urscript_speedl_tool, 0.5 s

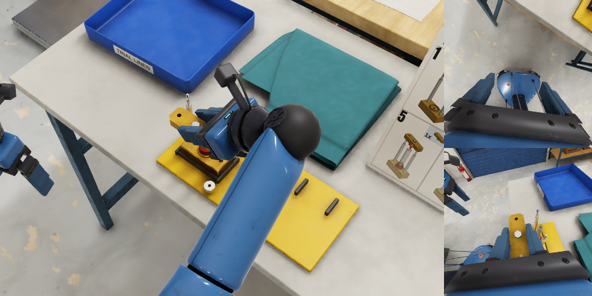R -58 700 518, -62 60 50, 63 0 78, 34. L -366 780 471, 11 99 4, 91 -9 -41, 94. Base. Camera 912, -2 83 56, 100 2 0

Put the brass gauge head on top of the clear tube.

speedl(in_tool([0.029, 0.096, 0.053, -0.01, 0.00, 0.00]), a=5) # right
rq_move(196) # right
speedl(in_tool([0.000, 0.000, 0.000, 0.00, 0.00, 0.00]), a=5) # left
rq_move(0) # left
set_base([0.000, 0.000, 0.000])
